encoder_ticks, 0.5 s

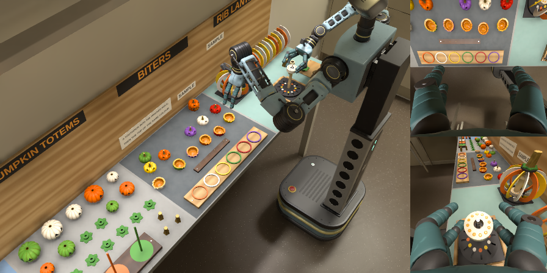R joints 87 66 -118 129 125 -15 27, 360 -38 171, 11 86 -50, 99 -13 0, 69, tips 19 -43 131, 19 43 132, -19 31 132, -19 -32 132. L joints -63 83 89 112 98 -115 107, 338 458 339, 0 0 -100, 0 -100 0, 112, tips 19 66 131, 19 -66 131, -19 -66 131, -19 66 131. Torso joints 739. Base. Camera -385 1499 1514, 44 -50 -75, -76 -64 -2
3037,2794,711,3515,3476,1872,2353,69,19,-43,131,19,43,132,-19,31,132,-19,-32,132,1335,2997,3066,3323,3160,734,3268,112,19,66,131,19,-66,131,-19,-66,131,-19,66,131,739,0,0,2048

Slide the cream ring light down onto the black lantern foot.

2998,2783,724,3496,3483,1880,2323,70,19,-44,131,19,43,132,-19,15,129,-19,-16,129,1335,2997,3066,3323,3160,734,3268,112,19,66,131,19,-66,131,-19,-66,131,-19,66,131,739,0,0,2048
